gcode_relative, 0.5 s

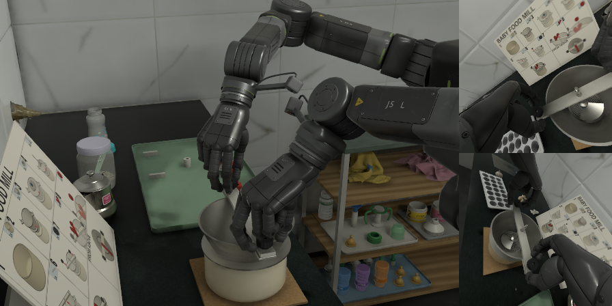R 521 -79 155, 0 -1 -100, 65 76 -1, 34, tips 15 22 124, 24 71 125, 6 71 125, -10 40 66, -21 40 59. L 520 117 155, 0 0 -100, -99 -11 0, 34, tips 16 -22 124, 24 -71 125, 7 -71 125, -10 -40 66, -21 -40 59. Base. Camera 739 738 589, -23 -88 -41, -97 26 -1

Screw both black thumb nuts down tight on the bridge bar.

T1 G91 G1 X0.0 Y-0.7 Z-0.2 A0.0 B0.1 C50.3 S33.9
T1 M100 (little) -0.3 -1.0 0.9
T2 G91 G1 X0.5 Y-0.7 Z0.1 A0.1 B0.2 C50.6 S34.5
T2 M100 (little) 1.0 0.5 1.0
